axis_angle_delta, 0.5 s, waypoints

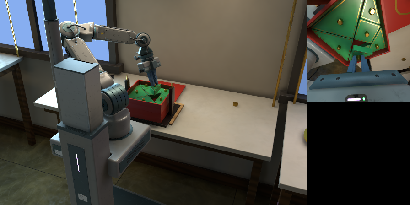R 372 -46 175, -12 -36 -92, 95 -31 0, 13. Base. Camera -982 -721 939, 77 39 -50, 45 -89 0

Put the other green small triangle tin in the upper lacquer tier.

position: 0.0 0.0 -2.9; rotation: -0.59 0.73 0.34 0.1; gripper: 0.0
base: 0.0 0.0 0.0
